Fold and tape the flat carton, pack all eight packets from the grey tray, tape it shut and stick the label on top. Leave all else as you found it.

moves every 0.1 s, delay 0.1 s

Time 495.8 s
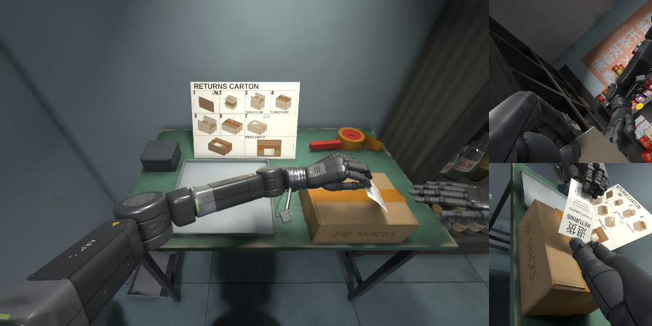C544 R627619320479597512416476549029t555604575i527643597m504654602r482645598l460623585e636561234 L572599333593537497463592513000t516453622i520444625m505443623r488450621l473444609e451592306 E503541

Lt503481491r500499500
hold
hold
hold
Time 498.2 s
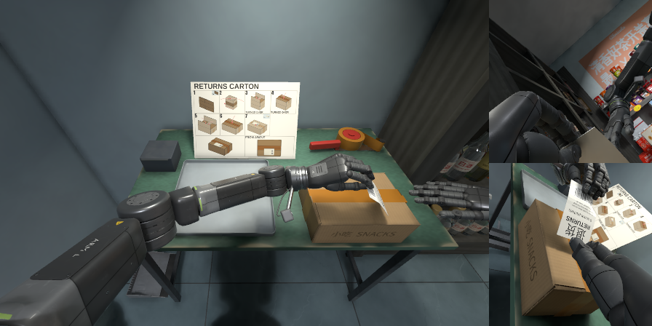C544 R627619320479597512416476549029t555604575i527643597m504654602r482645598l460623585e636561234 L572599333593537496463592513000t516453622i520444625m505443623r488450620l473444609e451592306 E503541

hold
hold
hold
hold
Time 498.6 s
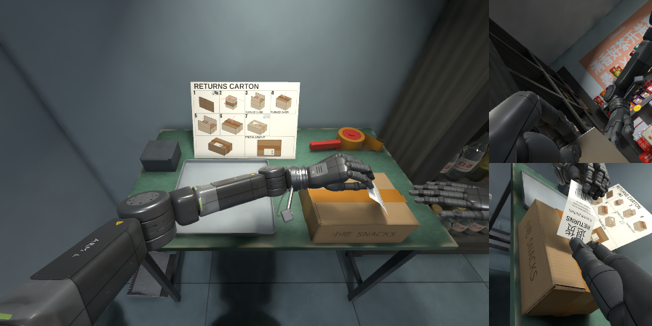C544 R627619320479597512416476549029t555604575i527643597m504654602r482645598l460623585e636561234 L572599333593537496463592513000t516453622i520444625m505443623r488450620l473444609e451592306 E503541

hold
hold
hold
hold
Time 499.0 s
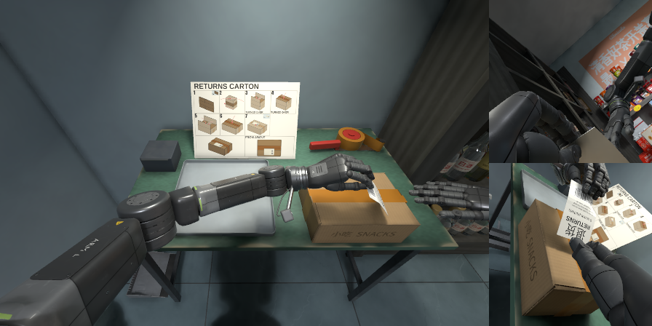C544 R627619320479597512416476549029t555604575i527643597m504654602r482645598l460623585e636561234 L572599333593537496463592513000t516453622i520444625m505443623r488450620l473444609e451592306 E503541

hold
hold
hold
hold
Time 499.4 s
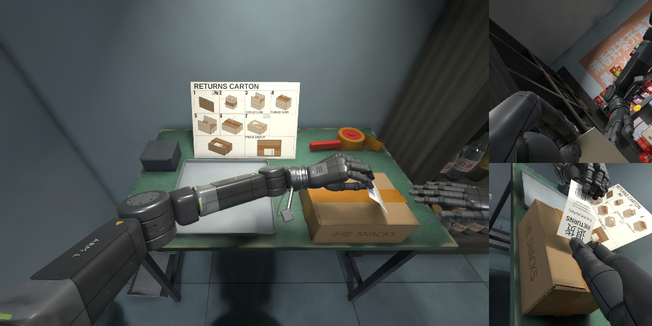C544 R627619320479597512416476549029t555604575i527643597m504654602r482645598l460623585e636561234 L572599333593537496463592513000t516453622i520444625m505443623r488450620l473444609e451592306 E503541

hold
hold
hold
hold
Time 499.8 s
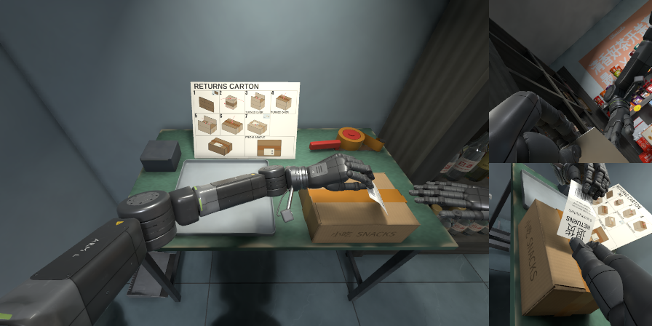C544 R627619320479597512416476549029t555604575i527643597m504654602r482645598l460623585e636561234 L572599333593537496463592513000t516453622i520444625m505443623r488450620l473444609e451592306 E503541

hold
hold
Lt504481491
hold
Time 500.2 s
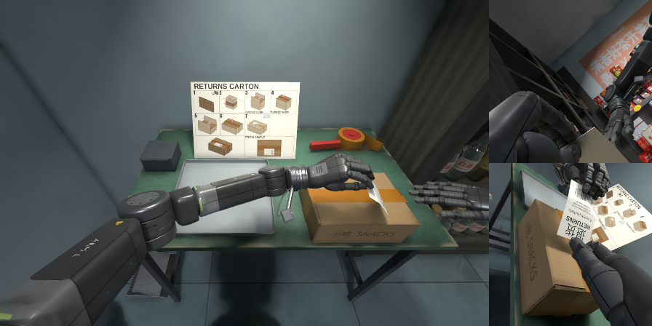C544 R627619320479597512416476549029t555604575i527643597m504654602r482645598l460623585e636561234 L572599333593537496463592513000t516453622i520444625m505443623r488450620l473444609e451592306 E503541

hold
hold
hold
hold
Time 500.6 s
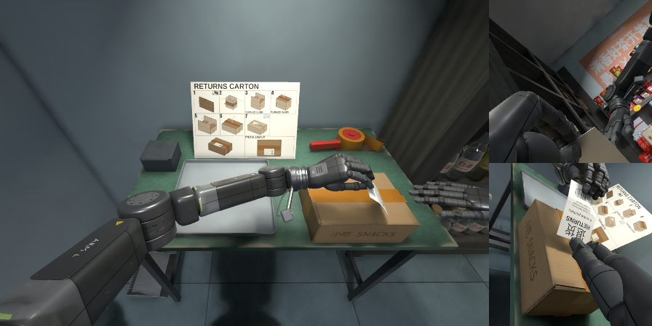C544 R627619320479597512416476549029t555604575i527643597m504654602r482645598l460623585e636561234 L572599333593537496463592513000t516453622i520444625m505443623r488450620l473444609e451592306 E503541

hold
hold
hold
hold
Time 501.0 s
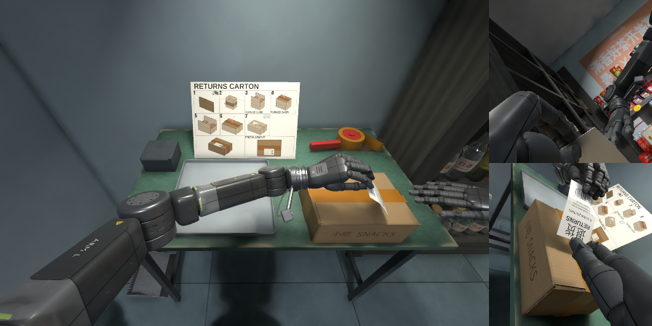C544 R627619320479597512416476549029t555604575i527643597m504654602r482645598l460623585e636561234 L572599333593537496463592513000t516453622i520444625m505443623r488450620l473444609e451592306 E503541

hold
hold
hold
hold
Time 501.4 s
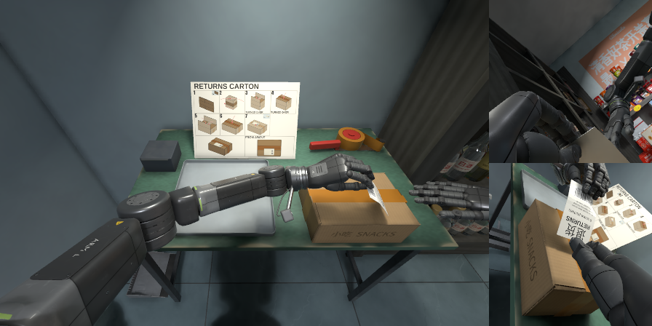C544 R627619320479597512416476549029t555604575i527643597m504654602r482645598l460623585e636561234 L572599333593537496463592513000t516453622i520444625m505443623r488450620l473444609e451592306 E503541

hold
hold
Li499517492m499507497
hold
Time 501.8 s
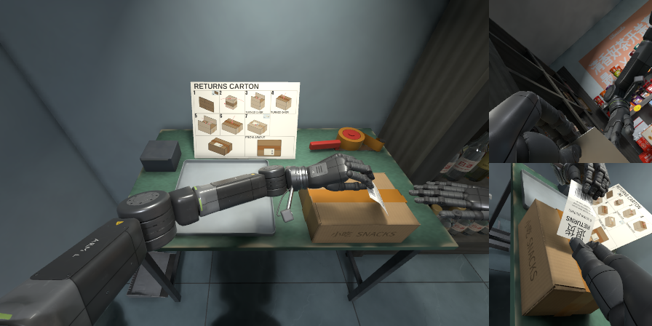C544 R627619320479597512416476549029t555604575i527643597m504654602r482645598l460623585e636561234 L572599333593537496463592513000t516453622i520444625m505443623r488450620l473444609e451592306 E503541

hold
Li501518492m501505498
hold
hold
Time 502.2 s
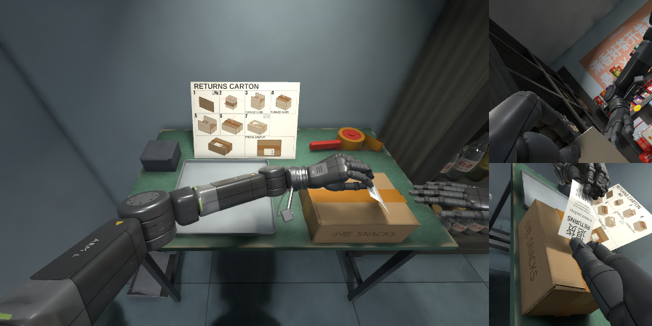C544 R627619320479597512416476549029t555604575i527643597m504654602r482645598l460623585e636561234 L572599333593537496463592513000t515454622i516444625m504444623r488450620l473444609e451592306 E503541

Lt505481490i504519491
hold
hold
hold
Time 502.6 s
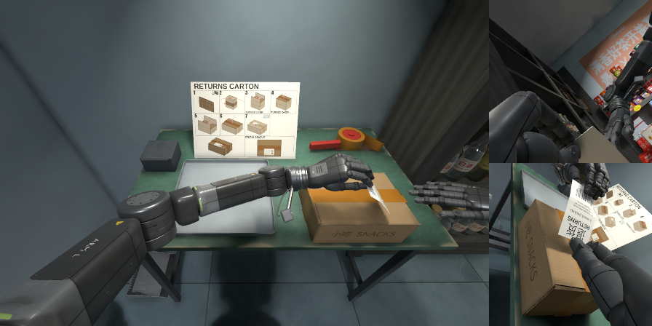C544 R627619320479597512416476549029t555604575i527643597m504654602r482645598l460623585e636561234 L572599333593537496463592513000t515454622i516444625m504444623r488450620l473444609e451592306 E503541

hold
hold
hold
hold
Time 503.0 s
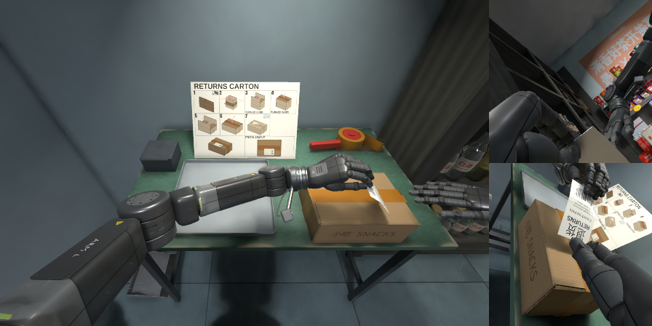C544 R627619320479597512416476549029t555604575i527643597m504654602r482645598l460623585e636561234 L572599333593537496463592513000t515454622i516445624m504444623r488450620l473444609e451592306 E503541

hold
hold
hold
hold
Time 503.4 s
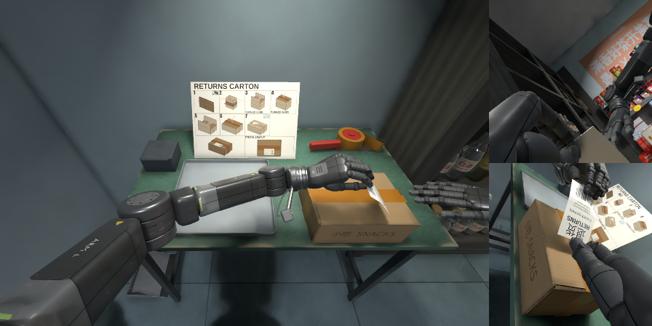C544 R627619320479597512416476549029t555604575i527643597m504654602r482645598l460623585e636561234 L572599333593537496463592513000t515454622i517445624m504444623r488450620l473444609e451592306 E503541

Lt503481491
hold
hold
hold
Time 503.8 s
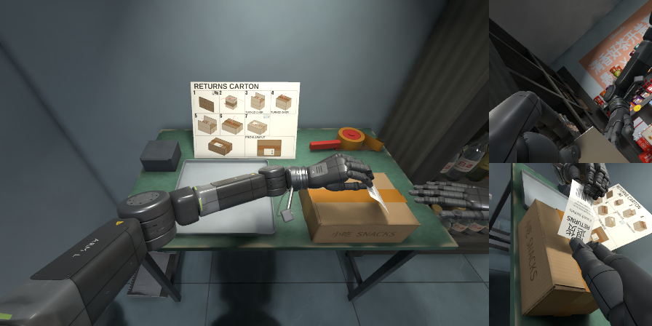C544 R627619320479597512416476549029t555604575i527643597m504654602r482645598l460623585e636561234 L572599333593537496463592513000t515454622i517445624m504444623r488450620l473444609e451592306 E503541

hold
hold
hold
hold
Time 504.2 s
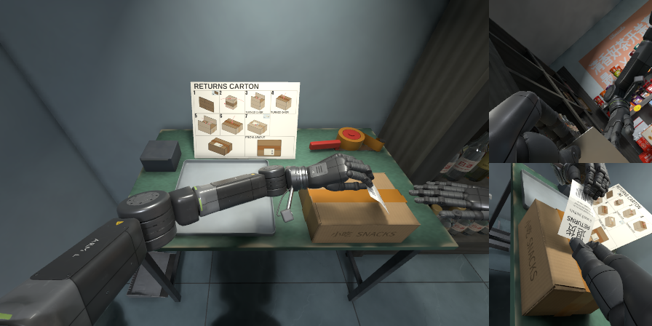C544 R627619320479597512416476549029t555604575i527643597m504654602r482645598l460623585e636561234 L572599333593537496463592513000t515454622i517445624m504444623r488450620l473444609e451592306 E503541

hold
hold
hold
hold
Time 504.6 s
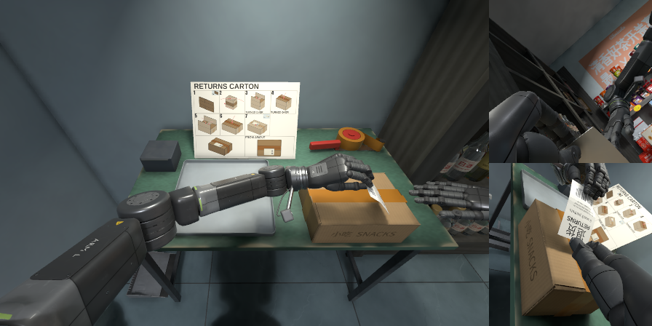C544 R627619320479597512416476549029t555604575i527643597m504654602r482645598l460623585e636561234 L572599333593537496463592513000t515454622i517445624m504444623r488450620l473444609e451592306 E503541

hold
hold
hold
hold
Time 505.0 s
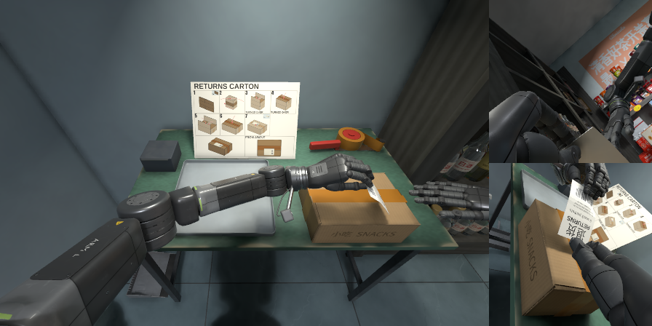C544 R627619320479597512416476549029t555604575i527643597m504654602r482645598l460623585e636561234 L572599333593537497463592513000t515454622i517445624m504444623r488450620l473444609e451592306 E503541

hold
hold
Lt502481491
hold
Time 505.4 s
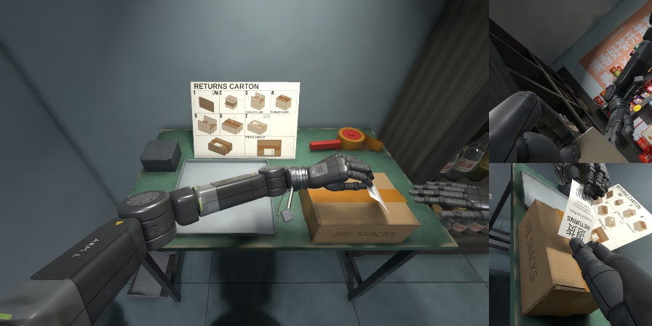C544 R627619320479597512416476549029t555604575i527643597m504654602r482645598l460623585e636561234 L572599333593537496463592513000t515454622i517445624m504444623r488450620l473444609e451592306 E503541

hold
hold
hold
hold
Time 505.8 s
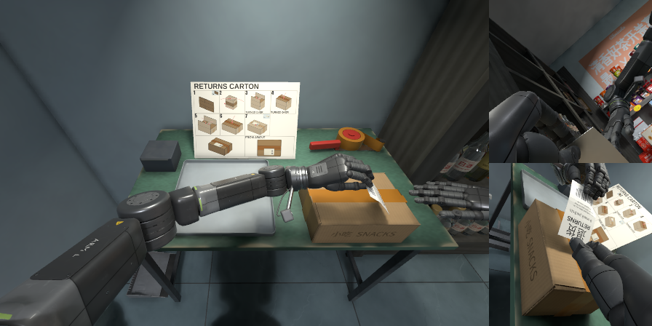C544 R627619320479597512416476549029t555604575i527643597m504654602r482645598l460623585e636561234 L572599333593537496463592513000t514454622i517445624m504444623r488450620l473444609e451592306 E503541

hold
hold
hold
hold
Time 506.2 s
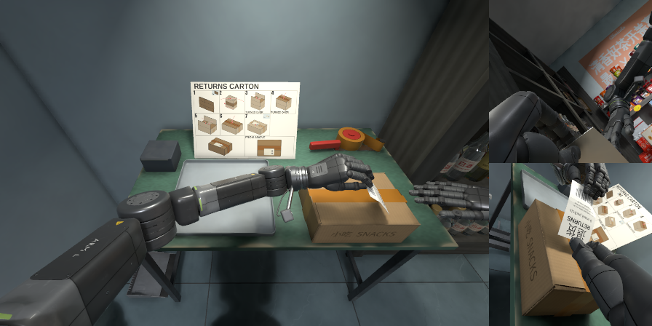C544 R627619320479597512416476549029t555604575i527643597m504654602r482645598l460623585e636561234 L572599333593537496463592513000t514454622i517445624m504444623r488450620l473444609e451592306 E503541

hold
hold
hold
hold
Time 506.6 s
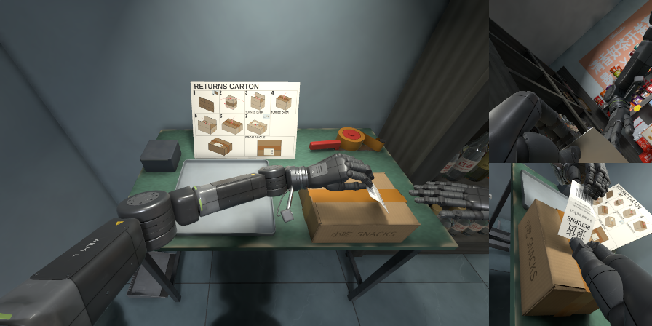C544 R627619320479597512416476549029t555604575i527643597m504654602r482645598l460623585e636561234 L572599333593537496463592513000t514454622i517445624m504444623r488450620l473444609e451592306 E503541

hold
hold
hold
hold
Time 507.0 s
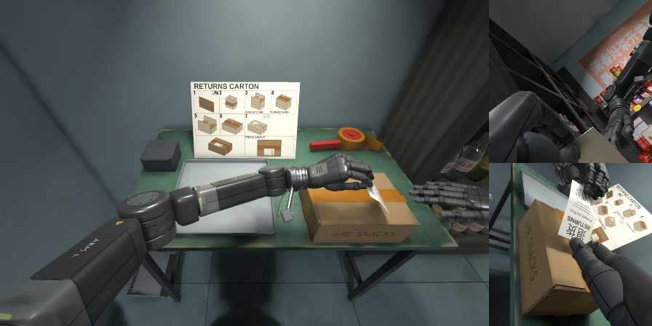C544 R627619320479597512416476549029t555604575i527643597m504654602r482645598l460623585e636561234 L572599333593537496463592513000t514454622i517445624m504444623r488450620l473444609e451592306 E503541

hold
hold
Lt501481491i503518492m500504498
hold
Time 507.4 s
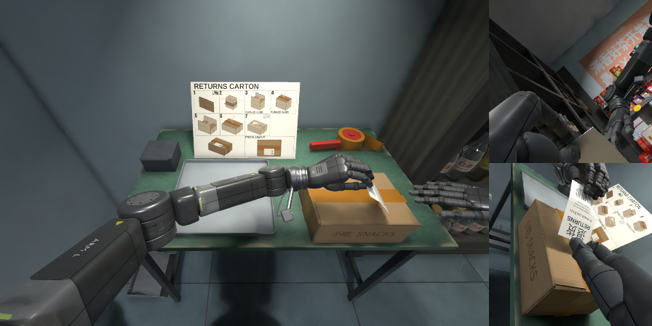C544 R627619320479597512416476549029t555604575i527643597m504654602r482645598l460623585e636561234 L572599333593537496463592513000t514454622i517445624m504444623r488450620l473444609e451592306 E503541

hold
hold
hold
hold
